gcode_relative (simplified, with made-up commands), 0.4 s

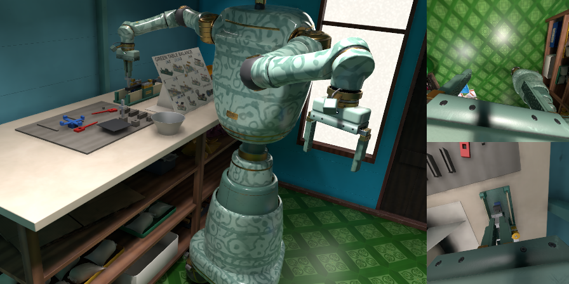R 160 -732 147, 0 0 -100, 34 -94 0, 9. L 410 554 269, 0 0 -100, 0 -100 0, 110. Base. Camera 1126 918 603, -64 -66 -39, -74 67 7

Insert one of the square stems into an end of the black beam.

T1 G91 G1 X-0.2 Y0.1 Z-9.9 A0.0 B0.0 C0.0 S0.0
